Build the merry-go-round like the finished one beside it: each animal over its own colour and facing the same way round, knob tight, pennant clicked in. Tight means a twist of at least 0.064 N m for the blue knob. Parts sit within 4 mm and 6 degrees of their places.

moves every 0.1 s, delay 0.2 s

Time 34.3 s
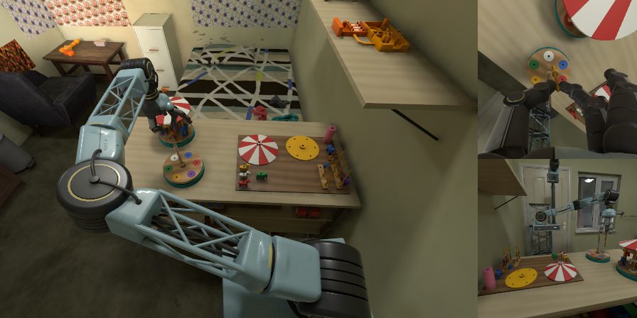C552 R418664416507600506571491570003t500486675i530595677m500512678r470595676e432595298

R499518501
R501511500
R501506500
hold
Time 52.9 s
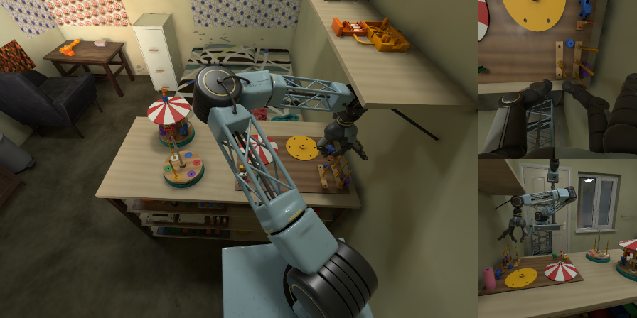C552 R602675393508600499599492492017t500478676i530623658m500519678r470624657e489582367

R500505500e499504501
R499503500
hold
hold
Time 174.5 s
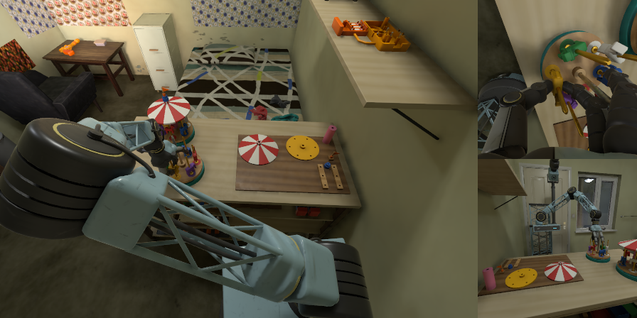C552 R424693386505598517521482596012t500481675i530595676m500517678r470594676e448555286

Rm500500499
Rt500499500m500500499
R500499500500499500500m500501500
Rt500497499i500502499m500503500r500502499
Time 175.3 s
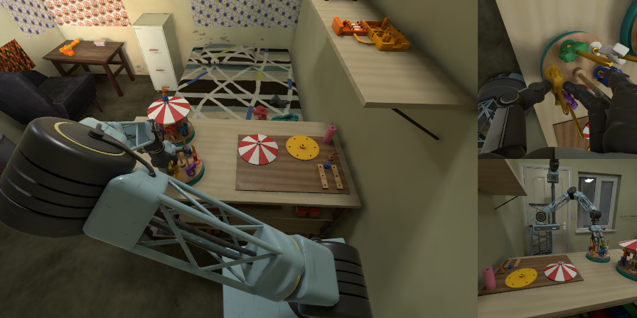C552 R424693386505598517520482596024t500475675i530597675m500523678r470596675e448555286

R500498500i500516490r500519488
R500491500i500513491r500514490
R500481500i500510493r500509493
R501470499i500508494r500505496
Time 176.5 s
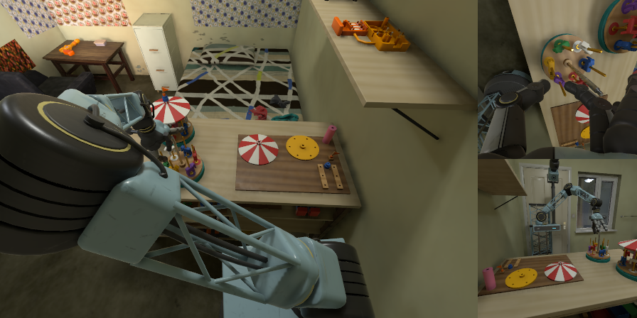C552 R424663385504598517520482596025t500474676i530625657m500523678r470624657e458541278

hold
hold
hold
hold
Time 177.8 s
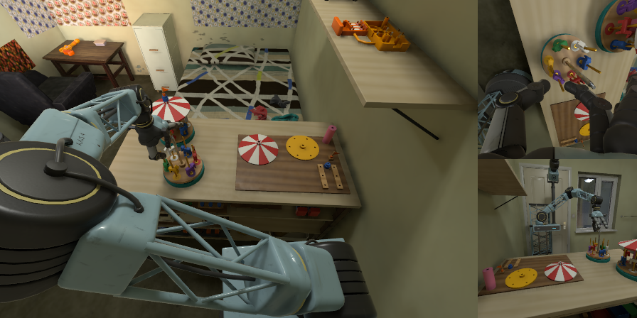C552 R424661386505598517520482596025t500474676i530625657m500523678r470625656e448553269

Re485524489
Re485525490
Re485526491
Re485527491
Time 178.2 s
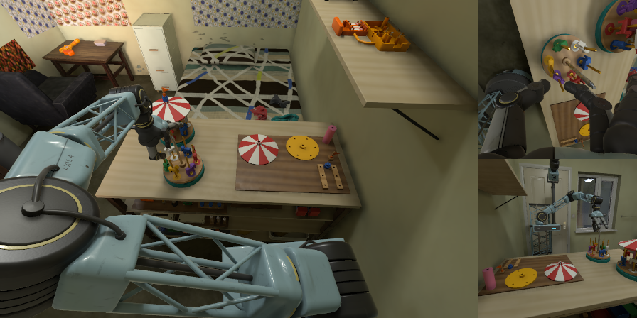C552 R424660386505598517520482596025t500474676i530625657m500523678r470625656e441562264

Re486527492
Re487528493
Re487530494
Re487531495
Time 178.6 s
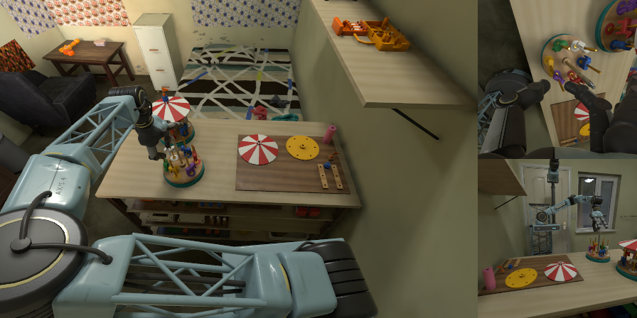C552 R424660386505598517520482596025t500474676i530625657m500523678r470625656e435574261

Re488531496
R500500500e491526497
Re495515499
hold
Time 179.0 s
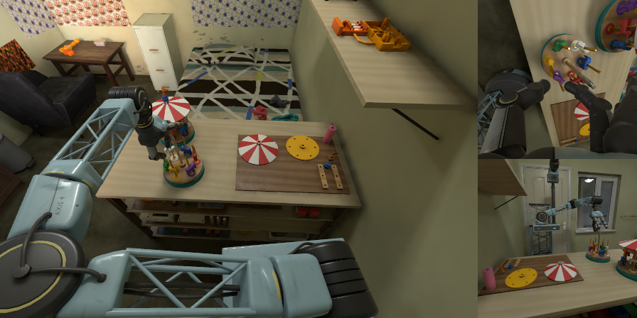C552 R424661386505598517520482596025t500474676i530625657m500523678r470625656e430587259

R501500500
hold
hold
R507495502t500498500m500502500
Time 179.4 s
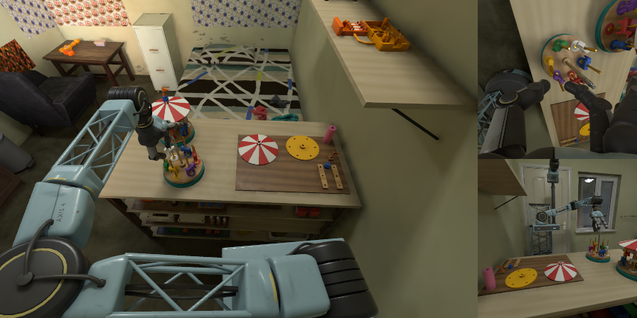C552 R424661385505598517520482596025t500474676i530625657m500523678r470625656e430588259

R517491506t500495500m500505500
R533494511t500492500m500508500e502493510
R547500516t500490500m500510500e502494516
R557505519t500491500m500509500e503491522
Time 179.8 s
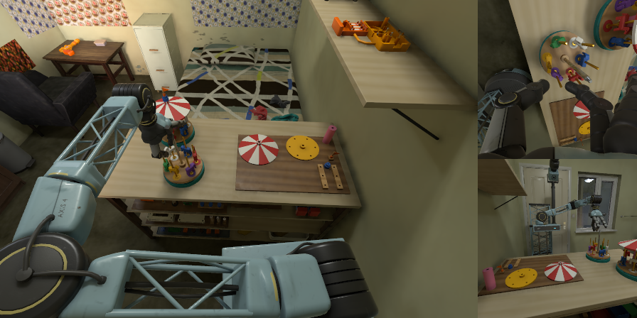C552 R431658388505598517520482596034t500471676i530625657m500528678r470625656e431585261

R562506521e503491526
R562507521e503493530
R561508520e504494532
R562508520e506494535
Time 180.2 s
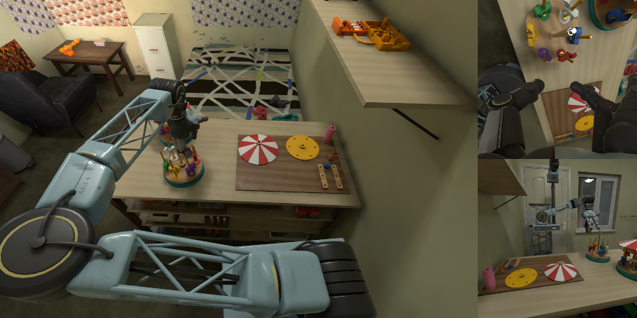C552 R456661397504599517520483596051t500462676i530625657m500536678r470625656e432582272

R563507521e508494539
R562507521500502500500e510494542
R562507521499503500500e512495546
R562508520498504500500e515497550
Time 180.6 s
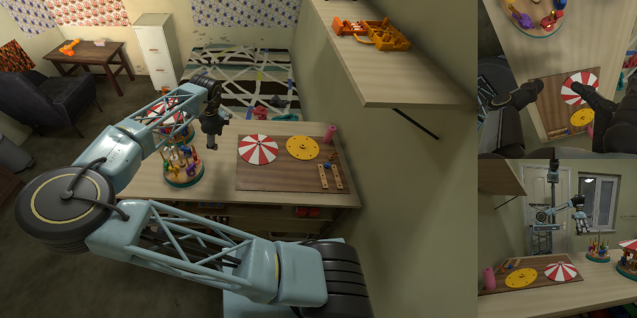C552 R482664406504599516521483596051t500462676i530625657m500537678r470625656e435578289

R562508521498504500500e518498552
R562507521498505500500e521499553
R562506521498505501500e524500554
R562507521497505501500e527502555
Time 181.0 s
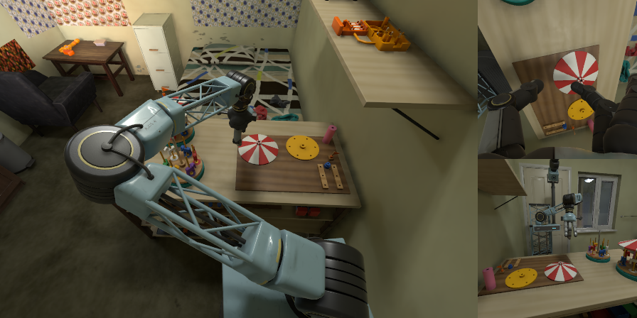C552 R509667415504599513527487595051t500462676i530625657m500537678r470625656e443577312

R562508521497505501500e531502554
R562507521498505501500e534503552
R562507520498505501500e536506551
R562507521498505501500e539508550
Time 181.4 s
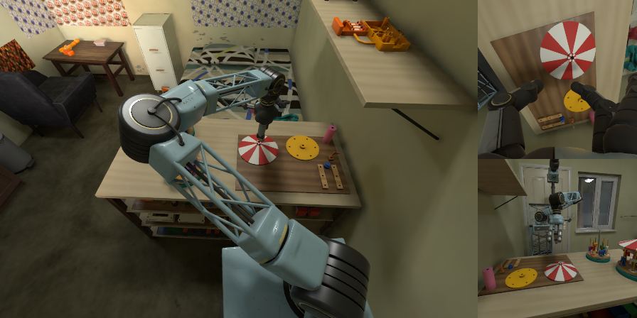C552 R535671424503600508534492594051t500462676i530625657m500537678r470625656e456578335

R562508521498505501500e542509548
R562508520498504501500e545509545
R562507520499503500500e547510542
R562507521500502500500e548510538
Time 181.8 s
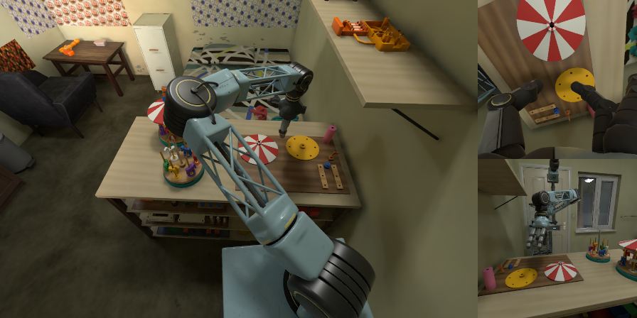C552 R561674433501600503540496591051t500462676i530625657m500537678r470625656e475582357

R562508521e549511535
R562507520e550512532
R562507520e551513529
R561507521e553512526
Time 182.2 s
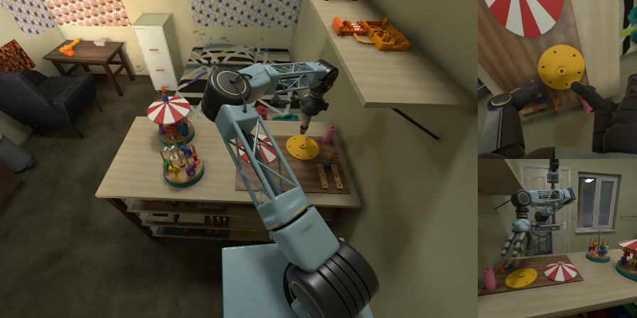C552 R588678442501600502542498591051t500462676i530625657m500537678r470625656e496586373

R560508520e554515524
R556508518e551514519
R549508516e546513515
R538509513e536513511
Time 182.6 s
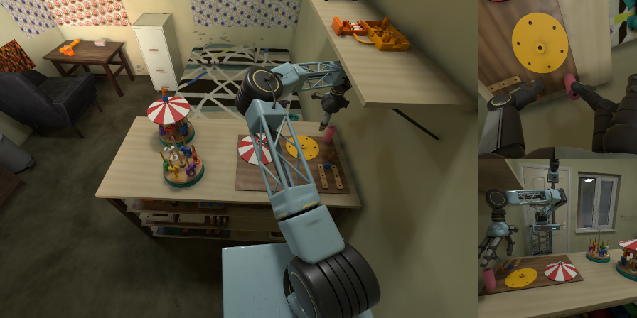C552 R613681451501600502542498591051t500462676i530625657m500537678r470625656e519593383

R527511510
R514511506
R505509503
R501505501
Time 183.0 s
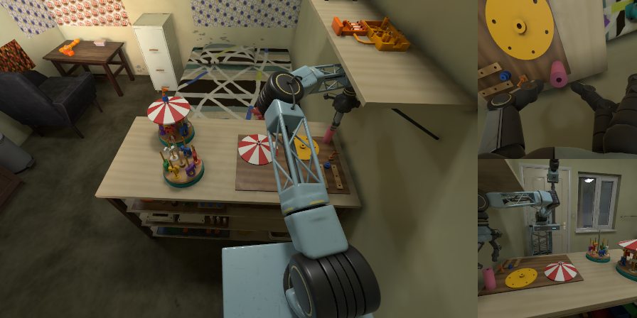C552 R625686455501600503542497591051t500462676i530625657m500537678r470625656e532598387

R500503500
hold
hold
hold
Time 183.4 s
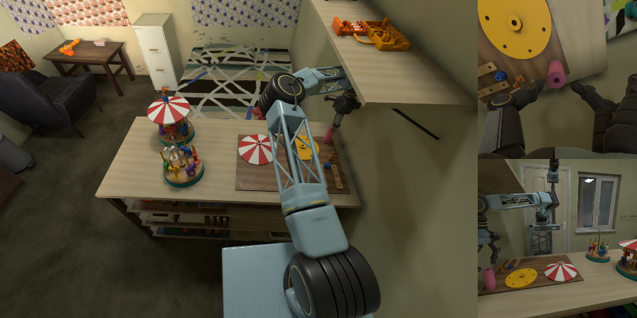C552 R626687455501600503542497591051t500462676i530625657m500537678r470625656e532598387

hold
R500507500
R500514500
R501518500e500511502
R501517500t500502500m500498500e499512502
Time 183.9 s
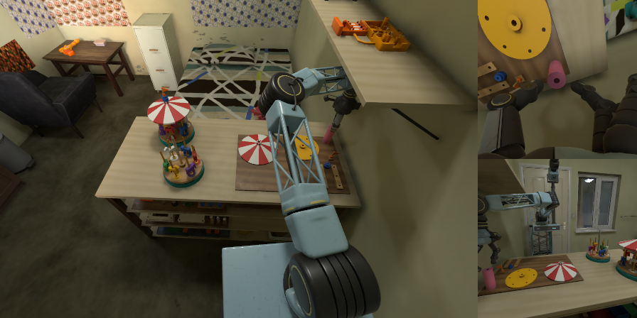C552 R626689456501600503542496591051t500462676i530625657m500537678r470625656e532599388

R500513500t500505500m500495500
R499508500
Rt500505500m500495500
Rt500505500m500495500
